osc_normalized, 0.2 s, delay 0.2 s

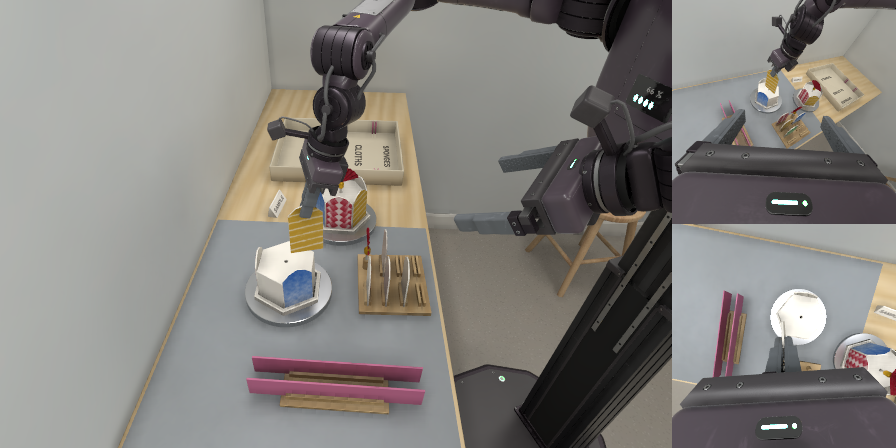R 532 -282 274, 29 -3 -96, -12 -99 0, 2. L 363 -26 451, 35 -77 -54, -84 -51 19, 110. Base. Camera 686 308 757, -26 -72 -65, -94 33 1

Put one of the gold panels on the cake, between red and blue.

[0.203, 0.018, -0.060, 0.002, -0.006, -0.227, 1.00, 0.001, 0.003, 0.000, 0.000, 0.000, 0.000, -1.00, 0.000, 0.000, 0.000]
